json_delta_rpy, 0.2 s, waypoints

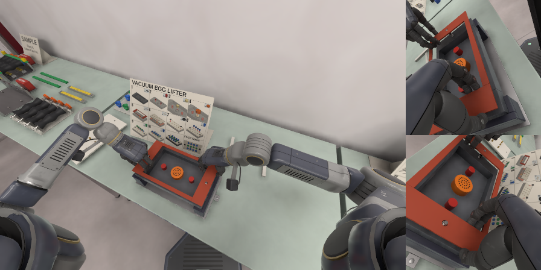R 358 -32 128, 0 0 -100, 43 90 0, 38, tips 15 20 124, 23 73 126, 7 73 125, -10 42 56, -22 41 51. L 382 243 128, 0 0 -100, 32 95 0, 38, tips 15 -21 124, 23 -73 126, 6 -75 125, -10 -42 56, -22 -42 51. Base. Head 0 52. Camera 108 1 675, 61 0 -79, 0 -100 0

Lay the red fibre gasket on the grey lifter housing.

{"right": {"position": {"x": 0.0, "y": 0.2, "z": -1.0}, "grip": 0.24, "thumb": {"thumb_x": 0.2, "thumb_y": 8.7, "thumb_z": -1.4}, "index": {"index_x": -0.7, "index_y": -6.5, "index_z": -1.1}, "middle": {"middle_x": -0.2, "middle_y": -4.5, "middle_z": -1.3}, "ring": {"ring_x": -0.1, "ring_y": -0.6, "ring_z": 0.1}, "little": {"little_x": 0.4, "little_y": 0.0, "little_z": -0.1}}, "left": {"position": {"x": 0.5, "y": 0.4, "z": -1.4}, "rotation": {"roll": 0.1, "pitch": 0.0, "yaw": 0.1}, "grip": 0.24, "thumb": {"thumb_x": 0.7, "thumb_y": -9.2, "thumb_z": -1.6}, "index": {"index_x": -0.8, "index_y": 7.4, "index_z": -1.3}, "middle": {"middle_x": -0.1, "middle_y": 3.5, "middle_z": -0.8}, "ring": {"ring_x": -0.1, "ring_y": -0.2, "ring_z": -0.2}, "little": {"little_x": 0.4, "little_y": 0.0, "little_z": -0.1}}, "head": {"pan": 0.0, "tilt": -0.1}}
